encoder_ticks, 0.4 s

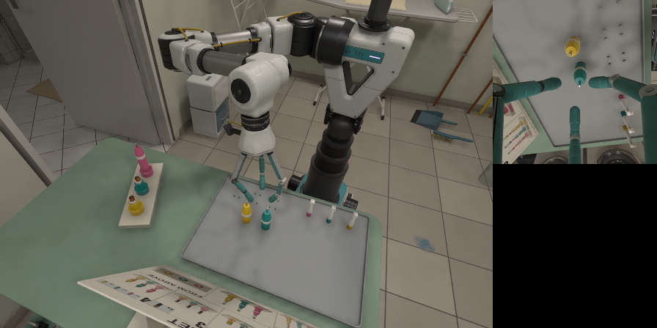R joints 95 46 -78 126 92 -89 -64, 525 -83 152, 8 16 -98, -81 58 3, 44, tips 0 -28 199, 25 14 200, -24 14 200. Torso joints 269. Base. Camera 912 95 704, -60 -35 -72, -51 86 1
3129,2567,1156,3480,3100,1030,1324,44,0,-28,199,25,14,200,-24,14,200,269,0,0,2048

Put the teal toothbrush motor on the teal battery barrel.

3131,2455,1098,3412,3092,957,1366,43,0,-28,199,25,14,200,-24,14,200,269,0,0,2048
